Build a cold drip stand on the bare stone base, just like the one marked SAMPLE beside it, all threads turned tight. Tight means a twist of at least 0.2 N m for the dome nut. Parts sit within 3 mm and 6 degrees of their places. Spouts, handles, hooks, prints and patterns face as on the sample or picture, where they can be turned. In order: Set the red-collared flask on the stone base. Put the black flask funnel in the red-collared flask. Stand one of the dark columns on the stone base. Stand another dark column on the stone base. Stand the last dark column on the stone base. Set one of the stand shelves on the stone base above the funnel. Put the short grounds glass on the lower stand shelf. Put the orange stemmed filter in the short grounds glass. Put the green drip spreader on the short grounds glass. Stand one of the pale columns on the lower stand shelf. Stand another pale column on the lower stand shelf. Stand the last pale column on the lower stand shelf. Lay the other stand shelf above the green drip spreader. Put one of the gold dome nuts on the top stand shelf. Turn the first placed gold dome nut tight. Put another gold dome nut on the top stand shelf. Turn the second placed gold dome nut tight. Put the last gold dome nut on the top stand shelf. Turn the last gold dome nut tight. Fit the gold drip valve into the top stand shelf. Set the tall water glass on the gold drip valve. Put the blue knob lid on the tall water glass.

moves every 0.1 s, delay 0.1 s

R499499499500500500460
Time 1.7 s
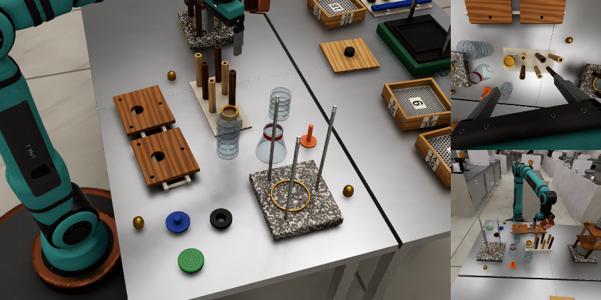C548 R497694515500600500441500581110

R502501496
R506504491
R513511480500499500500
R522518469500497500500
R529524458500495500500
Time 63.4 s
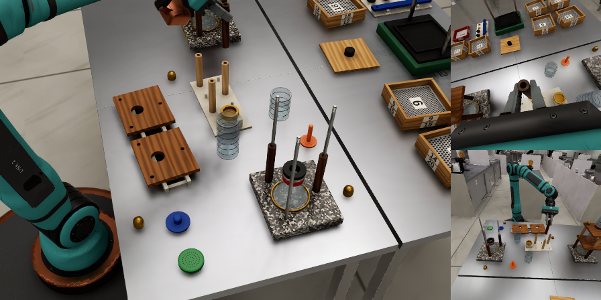C548 R501680525569571514520500402019

R520466435500513500500
R520468434500514499500
R520470433499514499500
R520471433499514499500
R520471432499514500500
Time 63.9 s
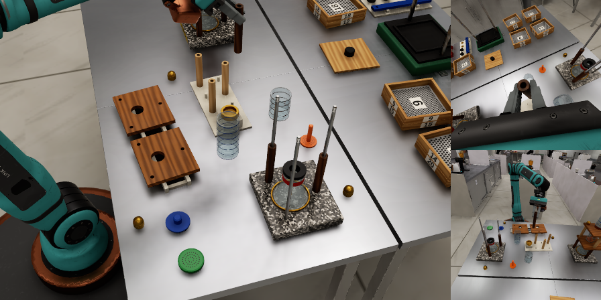C548 R508667501570571503504501400019

R520472432500514500500
R520472432500514500500
R521471432500513499500
R520471432499513499500
R520471432499514499500
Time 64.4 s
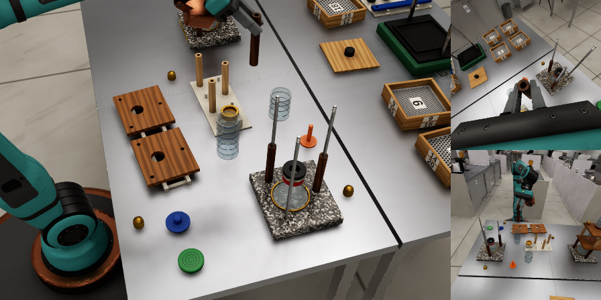C548 R517654471569571489484501401019

R520472432499514500500
R520472432499514500500
R520473432499514500500
R520475431500514499500
R520478431500513499500
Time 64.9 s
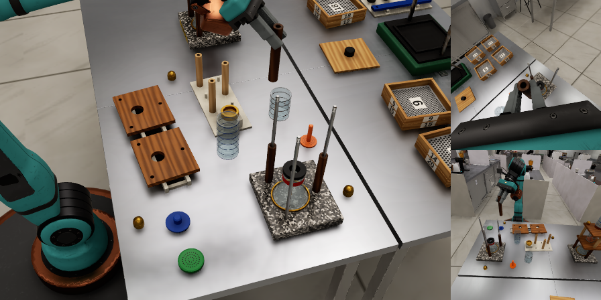C548 R526643444566571476466500406019

R521483430499512499500
R519493436499509500500
R516505445499507500500
R512514460
R506517476
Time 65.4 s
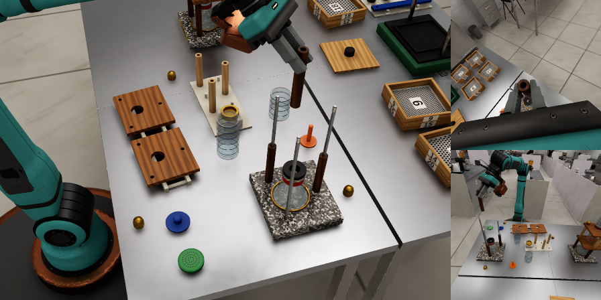C548 R533637417562571467453500412019

R502514489
R500509496
hold
hold
hold
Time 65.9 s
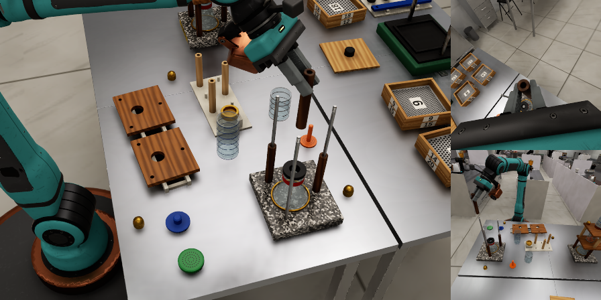C548 R535643411562571465451500413019

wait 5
R498498500
hold
hold
R499500501
R499502501
R499504500
R498505500
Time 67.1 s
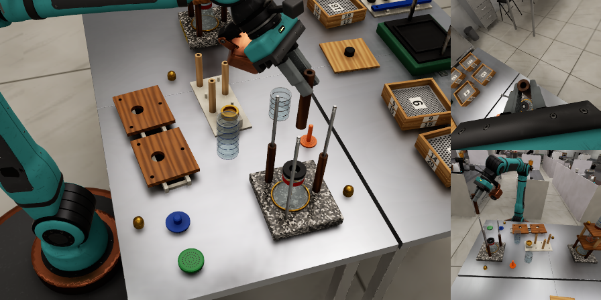C548 R535643412562571465451500413019

R498505500
R498506500
R498506500
R498506500
R499505500
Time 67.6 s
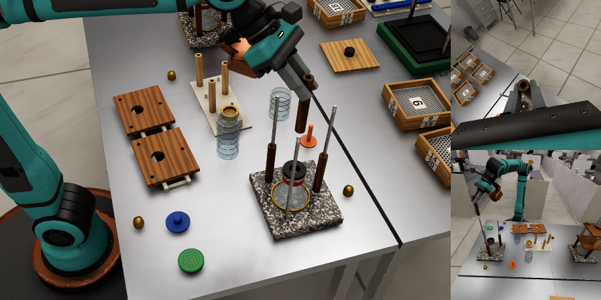C548 R535646412562571465451500413019

R499505500
R499505500
R499506500
R498506500
R499506500
